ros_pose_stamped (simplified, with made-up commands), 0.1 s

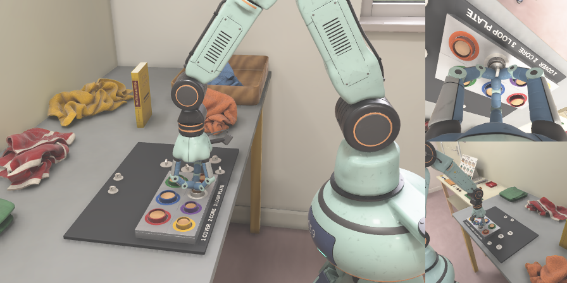R 352 -99 52, 0 0 -100, 36 93 0, 1, tips 0 -9 133, 8 7 133, -5 3 131. Base. Camera 484 840 633, -17 -88 -44, -98 20 -3
pose: {position: {x: 0.3522, y: -0.0988, z: 0.0519}, orientation: {x: 0.182, y: 0.983, z: -0.001, w: 0.000}}
gripper: {position: 0.0008}
thumb: {thumb_x: 0.0000, thumb_y: -0.0094, thumb_z: 0.1329}
index: {index_x: 0.0078, index_y: 0.0067, index_z: 0.1330}
middle: {middle_x: -0.0048, middle_y: 0.0029, middle_z: 0.1312}
base: {forward: 0.0000, left: 0.0000, turn_left: 0.000}

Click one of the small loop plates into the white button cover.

pose: {position: {x: 0.3526, y: -0.0987, z: 0.0510}, orientation: {x: 0.181, y: 0.983, z: 0.000, w: 0.000}}
gripper: {position: 0.0000}
thumb: {thumb_x: 0.0000, thumb_y: -0.0004, thumb_z: 0.1264}
index: {index_x: -0.0012, index_y: -0.0068, index_z: 0.1220}
middle: {middle_x: 0.0002, middle_y: 0.0018, middle_z: 0.1282}
base: {forward: -0.0001, left: 0.0001, turn_left: 0.000}
